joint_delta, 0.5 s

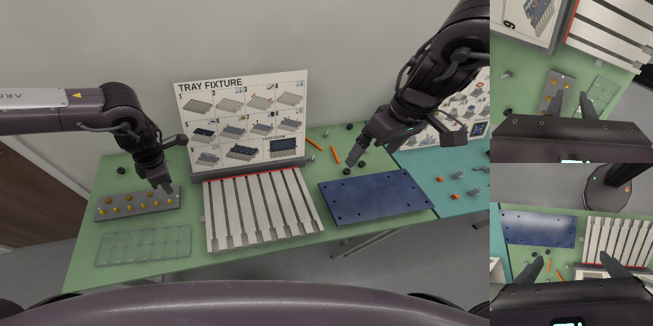R joints 143 58 -133 115 -83 24 119, 424 -301 296, 0 0 -100, -34 94 0, 110. L joints 114 49 -128 114 -66 7 -92, 429 232 148, -1 0 -100, -89 -45 1, 32. Torso joints 820. Base. Head 0 54. Camera 129 0 671, 58 0 -81, 0 -100 0

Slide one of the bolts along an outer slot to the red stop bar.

R499500500500501499501500 L393458531200506550354500 T501 B500500500
